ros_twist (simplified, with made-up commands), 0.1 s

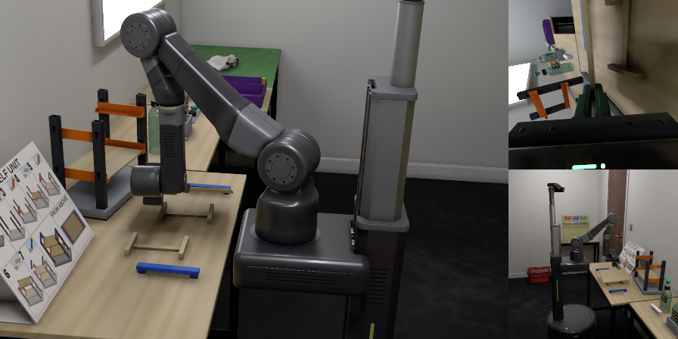R 421 -279 897, 5 -89 -45, -2 45 -89, 5. Base. Camera 36 1462 1669, 7 -92 -37, -100 -8 3

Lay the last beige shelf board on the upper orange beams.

twist: {linear: {x: 0.000, y: 0.000, z: 0.000}, angular: {x: 0.00, y: 0.00, z: 0.00}}
gripper: {position: 0.000}
cmd_vel: {linear: {x: 0.000, y: 0.000}, angular: {z: 0.00}}
